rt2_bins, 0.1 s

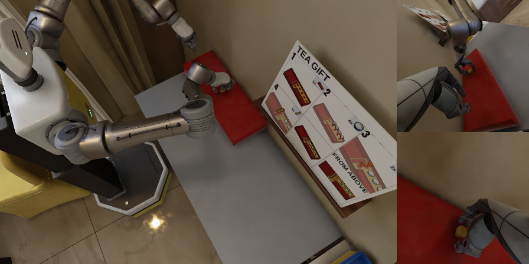R 713 -94 105, 4 -2 -100, 98 -18 4, 44, tips 14 21 134, 27 80 135, 7 82 135, -11 44 65. L 670 135 204, 25 -9 -96, -24 96 -15, 7, tips 16 -34 134, 17 -67 136, 7 -47 80, -11 -43 71. Base. Camera 334 -673 1169, 14 37 -92, 87 -48 -6

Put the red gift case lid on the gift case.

0 128 128 128 128 128 128 108 128 127 128 128 129 128 128 129 128 128 128 128 128 128 128 128 128 128 237 128 128 128 128 128 128 128 128 128 128 128 128 128 128 128
